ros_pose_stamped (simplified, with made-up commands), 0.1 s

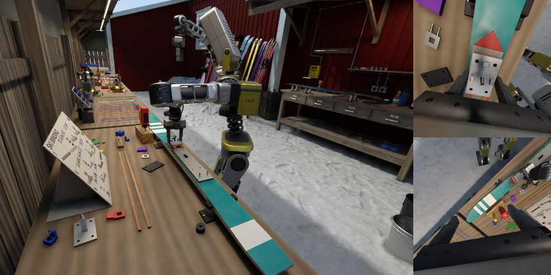R 342 -215 518, 0 0 -100, 0 100 0, 110. L 315 87 96, 0 0 -100, -86 -51 0, 57. Base. Camera 119 1106 515, 2 -93 -36, -100 -4 6
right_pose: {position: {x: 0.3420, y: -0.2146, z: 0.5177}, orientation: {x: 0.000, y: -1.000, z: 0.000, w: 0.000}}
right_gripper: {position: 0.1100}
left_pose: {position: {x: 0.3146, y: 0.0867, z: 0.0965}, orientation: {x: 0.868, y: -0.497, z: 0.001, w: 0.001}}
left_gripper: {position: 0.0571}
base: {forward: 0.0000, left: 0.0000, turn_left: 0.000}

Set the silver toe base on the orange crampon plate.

left_pose: {position: {x: 0.3147, y: 0.0866, z: 0.0966}, orientation: {x: 0.868, y: -0.497, z: 0.001, w: 0.001}}
left_gripper: {position: 0.0671}
